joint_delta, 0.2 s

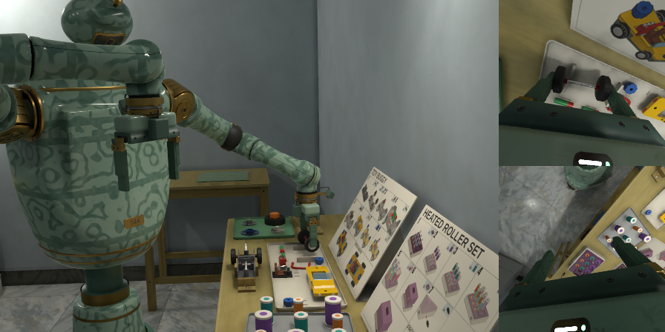R joints 118 38 -101 116 -104 104 -137, 387 -138 386, 0 0 -100, 0 100 0, 110. L joints -23 63 8 88 88 -81 -113, 274 578 50, 1 1 -100, 76 -65 0, 91. Torso joints 406. Base. Camera 1130 -748 569, -62 76 -17, 78 63 -4

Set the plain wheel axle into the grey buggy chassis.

L406539593577544468565496 B500500500
